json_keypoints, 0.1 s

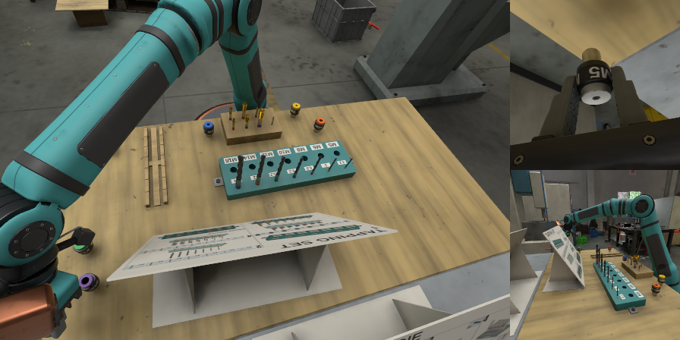R 598 -685 97, 34 -29 -89, 64 77 0, 31. Camera 751 -438 627, -46 33 -83, 45 89 11
{"arm": {"points": [556.3, -650.1, 203.7, 581.1, -704.7, 96.6, 614.2, -665.3, 96.5]}}

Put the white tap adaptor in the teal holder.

{"arm": {"points": [538.8, -642.3, 277.8, 573.9, -685.2, 170.9, 586.8, -669.9, 170.9]}}
